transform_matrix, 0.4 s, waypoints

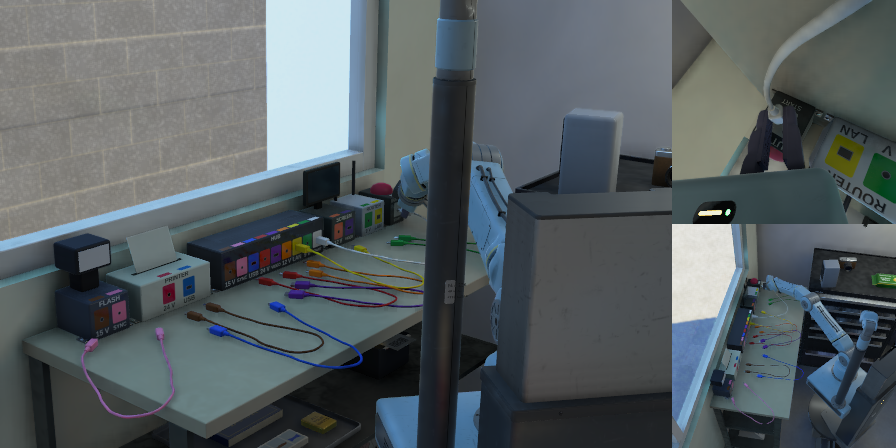R 899 -18 38, 72 -4 -69, -53 60 -59, 13. Base. Camera -1135 525 651, 94 -17 -29, -18 -98 1
matrix: -0.441 -0.535 0.721 0.899 -0.797 0.602 -0.041 -0.018 -0.413 -0.593 -0.692 0.038; gripper: 0.013
base: 0.000 0.000 0.000

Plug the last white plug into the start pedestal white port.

matrix: -0.424 -0.540 0.727 0.910 -0.802 0.597 -0.024 -0.002 -0.421 -0.593 -0.687 0.037; gripper: 0.000
